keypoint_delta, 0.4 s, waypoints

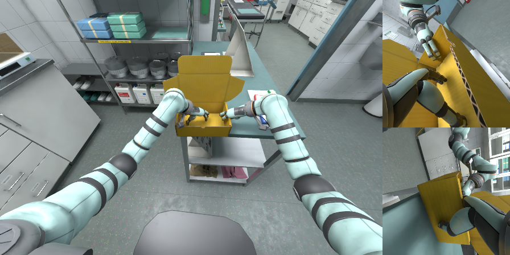R 159 453 417, -16 86 49, -99 -15 -6, 3, tips 13 33 103, 19 49 104, 3 49 104. L 22 471 417, -4 98 21, -95 3 -30, 81, tips 13 10 102, 18 -84 105, 3 -89 106. Base. Camera 1344, -1 78 62, 100 2 0

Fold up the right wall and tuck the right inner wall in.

R485506502526499499534505502t503529483i498482491m500491496 L500511501508498502486501495t503496501i502510503m500500500 B500500500
